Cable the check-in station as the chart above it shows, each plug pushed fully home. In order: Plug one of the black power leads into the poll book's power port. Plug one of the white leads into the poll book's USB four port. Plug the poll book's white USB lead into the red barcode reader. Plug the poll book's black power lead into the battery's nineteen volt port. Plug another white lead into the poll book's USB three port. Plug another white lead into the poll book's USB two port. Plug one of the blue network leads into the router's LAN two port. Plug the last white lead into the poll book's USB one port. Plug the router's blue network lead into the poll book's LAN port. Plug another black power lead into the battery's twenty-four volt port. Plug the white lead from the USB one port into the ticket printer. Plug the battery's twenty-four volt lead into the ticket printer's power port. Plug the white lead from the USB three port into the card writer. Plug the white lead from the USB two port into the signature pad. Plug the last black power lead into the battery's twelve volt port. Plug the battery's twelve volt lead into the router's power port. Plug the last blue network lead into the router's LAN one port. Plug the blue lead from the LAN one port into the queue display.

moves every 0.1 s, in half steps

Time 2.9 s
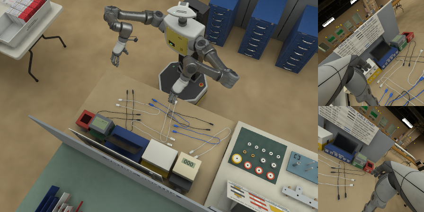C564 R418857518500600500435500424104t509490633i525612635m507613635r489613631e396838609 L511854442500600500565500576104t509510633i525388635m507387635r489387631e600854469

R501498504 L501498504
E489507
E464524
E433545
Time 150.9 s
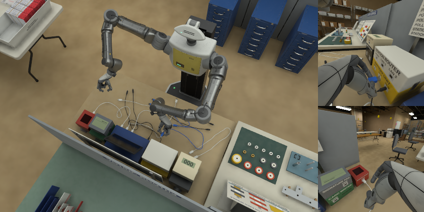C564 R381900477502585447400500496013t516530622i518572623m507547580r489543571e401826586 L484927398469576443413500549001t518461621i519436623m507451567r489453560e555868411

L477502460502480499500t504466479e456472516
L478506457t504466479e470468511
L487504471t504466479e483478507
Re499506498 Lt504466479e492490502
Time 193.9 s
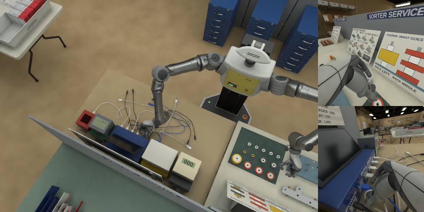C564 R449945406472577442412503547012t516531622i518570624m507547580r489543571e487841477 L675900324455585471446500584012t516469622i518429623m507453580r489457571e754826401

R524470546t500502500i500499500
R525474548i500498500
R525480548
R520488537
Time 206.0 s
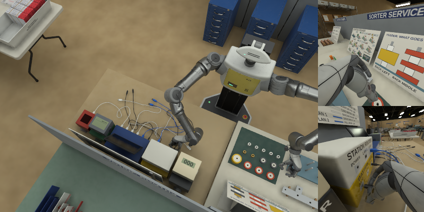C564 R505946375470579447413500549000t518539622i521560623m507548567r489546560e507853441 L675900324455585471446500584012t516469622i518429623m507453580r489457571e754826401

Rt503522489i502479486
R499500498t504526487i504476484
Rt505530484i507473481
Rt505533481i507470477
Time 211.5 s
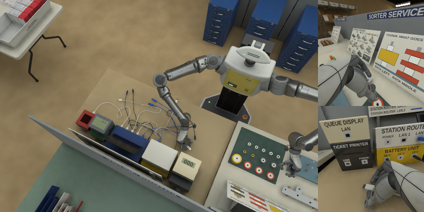C564 R533954381543577453426500432013t516531622i518572624m506547580r489544571e485870481 L675900324455585471446500584012t516469622i518429623m507453580r489457571e754826401

hold
Ri499499500
Rt500501501i500498500
R499502503t500504501i500495500
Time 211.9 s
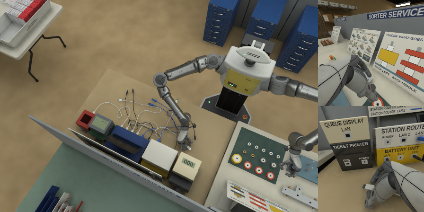C564 R533954381543577453426500432012t516531622i518571624m506547580r489544571e485870481 L675900324455585471446500584012t516469622i518429623m507453580r489457571e754826401

hold
Rt501505500i501495500
Rt501505500i501495500
Rt501505500i501495500
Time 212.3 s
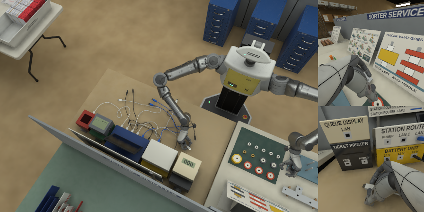C564 R533955381543577453426500432005t517536622i519566624m506547580r489544571e485870481 L675900324455585471446500584012t516469622i518429623m507453580r489457571e754826401

Rt500502500i500497499 L499498503
Rt501508497i501492496m500500498r500500498
Rt501513496i502487494m501500496r500500497
R501498502t502518494i503482491r500500497
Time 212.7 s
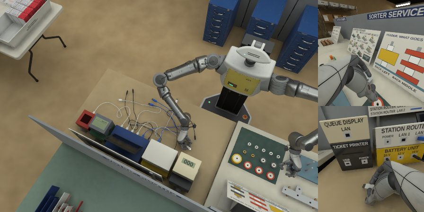C564 R533955381543577453426500432003t517537622i519565624m507547577r489544569e485870481 L675900324455585471446500584012t516469622i518429623m507453580r489457571e754826401

R504482503t503529487i505473483m500500497r500500497
R508462498500506500500t504534482i506469477m500500497r500500497
R520452487500520500500t503529486i505473482m500500497r500500497
R535454477500536500500t502524489i504477486m500500497r500500497
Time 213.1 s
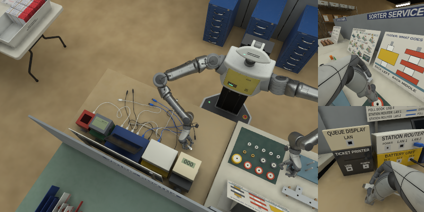C564 R535947379539577449420500440002t518538622i519564624m507547573r489544565e485868479 L675900324455585471446500584012t516469622i518429623m507453580r489457571e754826401

R545470470500548500500t502524489i504476486m500500497r500501497
R548484466500556500500t503528486i505473482m500500497r500501497
R543492466500560500500t504532483i506470479m500500497r500501497
R537496467500562500500t505535480i507467475m500501497r500501498e575546393
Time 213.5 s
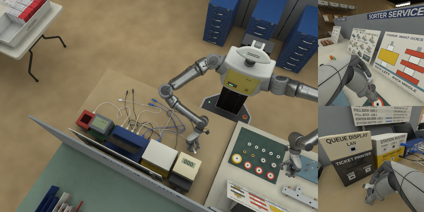C564 R543944372516577438403501477002t518538622i519564623m507548569r489545561e494877461 L675900324455585471446500584012t516469622i518429623m507453580r489457571e754826401

R529500469500562500500t505538477i508465472e584514386
R524502469499562503500t505538477r500502499e592490384
R520502469501562502500t505538478e597480392
R514500470501560502500t505536478e597476406
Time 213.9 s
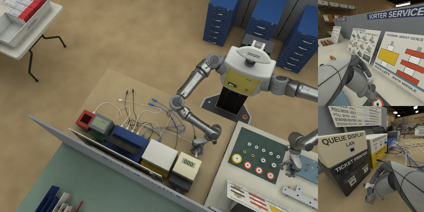C564 R547944365487577437402501521001t518540622i519566624m507548567r489547560e512877439 L675900324455585471446500584012t516469622i518429623m507453580r489457571e754826401

R507500474501554502500t505536478i509462471e589476424
R503502476501546502500t505536477e577480441
R496504471500530500500t505536477e563480456
R490506464500516500500t505536477e547482469
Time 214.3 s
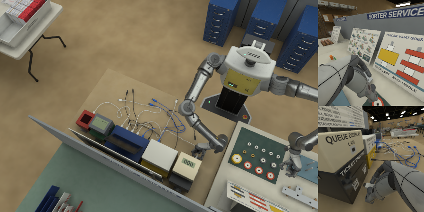C564 R546946358469576443412500548001t518540622i519567623m507548567r489547560e528872426 L675900324455585471446500584012t516469622i518429623m507453580r489457571e753825401

R491502475t505536478i509462472e526492484
R496500493t505536477e509500495
Rt504534479i508463474e502500499
Rt504530483i507467479m500501499r500500499
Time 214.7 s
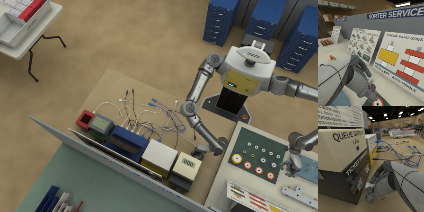C564 R545946356469577444413500549001t518540622i519567623m507548567r489547560e531871424 L675900324455585471446500584012t516469622i518429623m507453580r489457571e754826401

Rt503525486i506471483m500501498r499501498
Rt502520490i504476488m500501498
Rt502517492i504479490m500500499
Rt502518492m500500501r500500501
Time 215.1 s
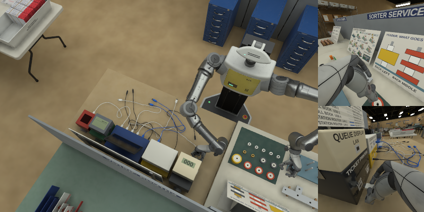C564 R545946356469577444413500549003t518538622i518565623m507549565r488547559e531871424 L675900324455585471446500584012t516469622i518429623m507453580r489457571e754826401

Rt502519492
Rt502519492i504481491
R500496500497498495500t502519491m500499501r500499501
R500494496494496489500t502519491i504481490
R498496496494498492500t502519492
